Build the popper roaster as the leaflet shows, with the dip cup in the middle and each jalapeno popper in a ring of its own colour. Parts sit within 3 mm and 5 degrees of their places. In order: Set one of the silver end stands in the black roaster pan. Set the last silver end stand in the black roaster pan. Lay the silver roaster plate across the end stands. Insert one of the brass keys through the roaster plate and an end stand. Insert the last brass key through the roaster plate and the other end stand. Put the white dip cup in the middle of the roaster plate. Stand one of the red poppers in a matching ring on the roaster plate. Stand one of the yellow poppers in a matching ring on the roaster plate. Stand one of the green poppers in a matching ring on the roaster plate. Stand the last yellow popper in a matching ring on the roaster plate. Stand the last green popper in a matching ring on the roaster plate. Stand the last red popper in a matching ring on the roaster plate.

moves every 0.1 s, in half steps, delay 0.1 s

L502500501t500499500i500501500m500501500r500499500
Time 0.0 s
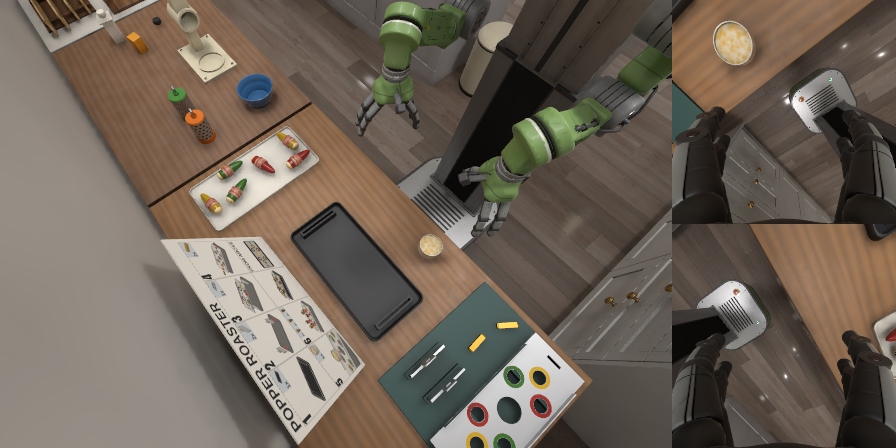C568 R529670390500600492401498484126t518426647i518574647m482574647r482426647e577637448 L579670331497600502496497600126t518574647i518426647m482426647r482574647e640636371

R491498503501498504500t500506500i500494500m500494500r500506500 L502500492496504499500t500494500i500506500m500506500r500494500
R474498509504494514500t500512500i500489500m500489500r500511500e496508494 L505502477489508496500t500488500i500512500m500512500r500488500
R450494513507490523500t500511500i500489500m500489500r500511500 L510502455480516491500t500489500i500512500m500512500r500488500
R429488519512486533500t500509499i500490499m500490499r500511499 L512500437472524489500t500491500i500511500m500511500r500489500
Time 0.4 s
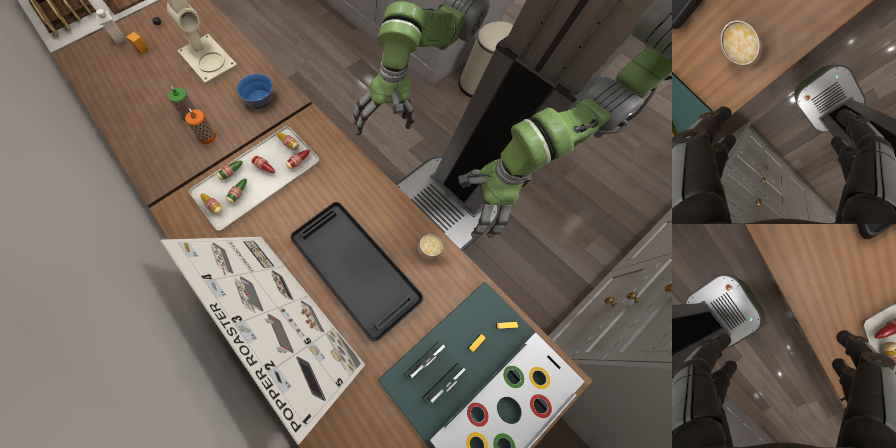C568 R525670391493600494402492481114t518435647i518565647m482565647r482435647e577637448 L580671327499600497501503600113t518565647i518435647m482435647r482565647e639636370

R410478524516482543500t500506500i500489500m500489500r500511500 L513494420465530485500t500494500i500511500m500511500r500489500
R397468526520478550500t500505500i500489500m500489500r500511500 L513488407460534481500t500495500i500511500m500511500r500489500
R392456524523478553500t500505500i500488500m500488500r500512500 L510480402457536476500t500495500i500511500m500511500r500489500
R394444523525478554500t500507500i500489500m500489500r500511500 L508470402456538473500t500493500i500511500m500511500r500489500
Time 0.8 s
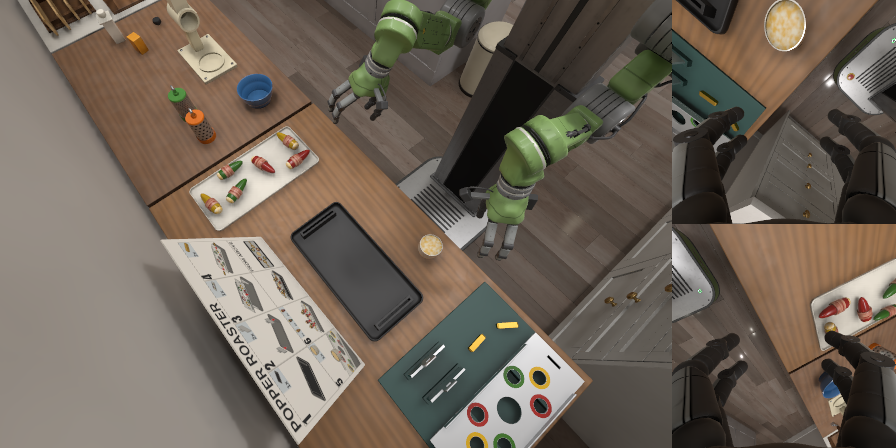C568 R503664397462592503413465465093t518443647i518552647m482552647r482448647e575640445 L583669308508595470526527593092t518556647i518449647m482449647r482551647e636639368

R401432521527478553500t500508500i500489500m500489500r500511500 L503462406456538473500t500492500i500511500m500511500r500489500
R407424516529480553500t500508500i500488500m500488500r500512500 L498456409457536471500t500491500i500512500m500512500r500488500
R414414512529480553500t500509500i500488500m500488500r500512500 L494448414457536470500t500491500i500512500m500512500r500488500
R424406509531480554500t500509500i500488500m500488500r500512500 L488442419457536470500t500491500i500512500m500512500r500488500
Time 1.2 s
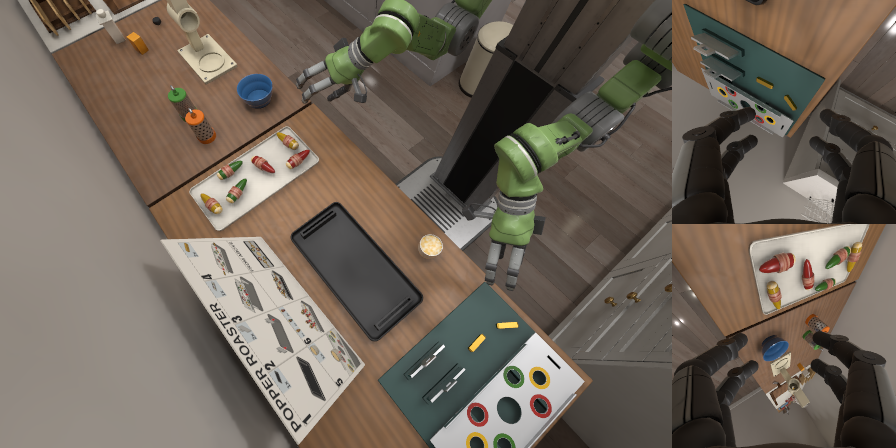C568 R481649401429569511438446443070t518453647i518538647m482538647r482462647e572643442 L583660286514578439557544570068t518546647i518462647m482462647r482538647e632642365

R434400504532482552500t500509500i500495500m500495500r500505500 L482436425458534468500t500492500i500505500m500505500r500495500
R442396498534482551500t500511500i500495500m500495500r500505500 L478432432458532466500t500489500i500505500m500505500r500495500
R452392493534482551500t500512500 L471428440458532466500i500501500m500501500r500499500
R462390488534484551500t500507499i500487497m500487497r500513497 L465426445459532464500t500493499i500514497m500514497r500486497
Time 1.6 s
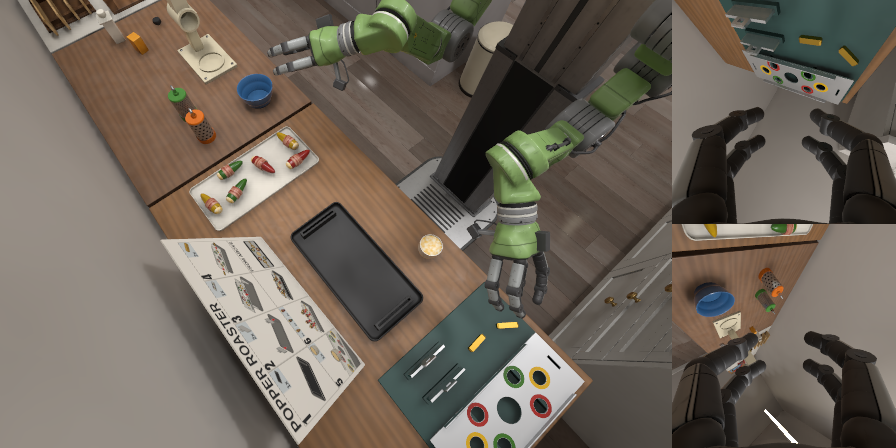C568 R467629401409540513465444425051t518464647i518531647m482531647r482470647e569646439 L580647271513556418580543542051t518536647i518470647m482470647r482530647e629644363

R472390483536484551500t500501500i500499500m500499500r500501500 L460424454459532464500t500498500i500501500m500501500r500499500
R482388477537484550500t500505499i500495499m500495499r500505499 L456422461457530463500t500494499i500506499m500506499r500494499
R493390470537486550500t500502500i500505501m500505501r500495501 L449422469458530461500t500498500i500495501m500495501r500505501
R503394465539486550500 L445422476460528462500
